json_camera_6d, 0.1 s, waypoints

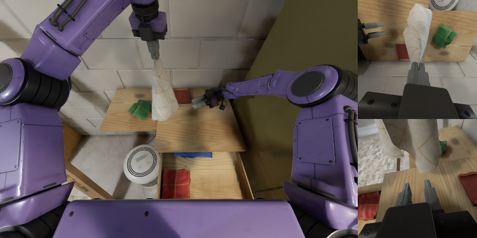R 89 -85 670, -88 28 38, 0 -81 58, 28. L -86 -237 437, 0 39 92, -99 -16 7, 2. Base. Head 0 54. Camera 1531, 0 -58 -81
{"right": {"position": [0.089, -0.085, 0.670], "rotation": [-0.472, -0.513, -0.717, -0.004, -0.812, 0.583], "gripper": 0.028}, "left": {"position": [-0.086, -0.237, 0.437], "rotation": [-0.169, 0.906, -0.389, -0.986, -0.155, 0.066], "gripper": 0.002}, "base": [0.000, 0.000, 0.000], "head": [-0.001, 0.949]}

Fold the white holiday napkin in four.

{"right": {"position": [0.088, -0.084, 0.670], "rotation": [-0.472, -0.513, -0.717, -0.004, -0.812, 0.583], "gripper": 0.028}, "left": {"position": [-0.087, -0.236, 0.437], "rotation": [-0.162, 0.907, -0.390, -0.987, -0.149, 0.063], "gripper": 0.000}, "base": [0.000, 0.000, 0.000], "head": [-0.001, 0.946]}
